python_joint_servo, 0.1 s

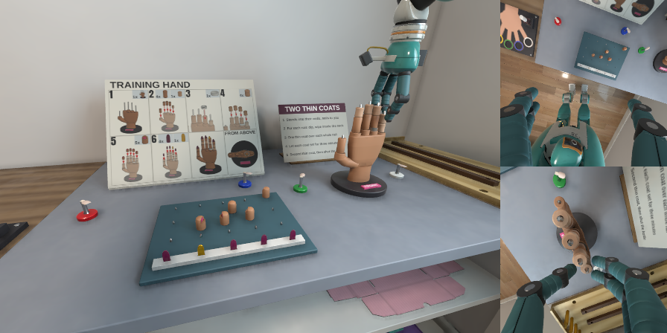R joints 81 90 -70 69 -80 83 -148, 495 -572 191, 6 -3 -100, 83 -55 7, 21, tips 0 -19 145, 12 19 147, -12 19 146. L joints 129 28 -69 69 -67 106 -15, 435 -66 406, 0 0 -100, 0 -100 0, 126, tips 0 75 145, 12 -74 147, -12 -74 147. Torso joints 460. Base. Head -28 22. Camera 189 -44 263, 82 -44 -38, -47 -88 0
right.servo_j([1.421, 1.576, -1.227, 1.209, -1.402, 1.455, -2.587])
right.gripper.move(0.021)
right.move_thumb(0.000, -0.019, 0.145)
right.move_index(0.012, 0.019, 0.147)
right.move_middle(-0.012, 0.019, 0.146)
left.servo_j([2.257, 0.483, -1.202, 1.209, -1.174, 1.842, -0.263])
left.gripper.move(0.126)
left.move_thumb(0.000, 0.075, 0.145)
left.move_index(0.012, -0.074, 0.147)
left.move_middle(-0.012, -0.074, 0.147)
torso.move(0.460)
base.move(0.000, 0.000, 0.000)
head.move(-0.489, 0.384)

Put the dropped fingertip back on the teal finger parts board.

right.servo_j([1.426, 1.578, -1.225, 1.209, -1.403, 1.463, -2.587])
right.move_thumb(0.000, -0.020, 0.145)
right.move_middle(-0.012, 0.020, 0.146)
head.move(-0.491, 0.383)
